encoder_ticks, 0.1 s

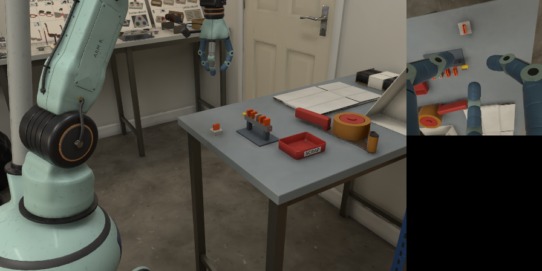R joints -23 16 79 -4 75 -24, 469 188 214, -1 0 -100, 67 74 -1, 42, tips 0 -36 147, 22 13 147, -22 13 147. Torso joints 155. Camera -118 -754 522, 44 78 -44, 86 -51 -4
1789,2225,2951,2000,2904,1769,42,0,-36,147,22,13,147,-22,13,147,155

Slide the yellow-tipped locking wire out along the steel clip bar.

1823,2269,2904,2002,2898,1809,29,0,-24,147,17,10,147,-17,10,147,155
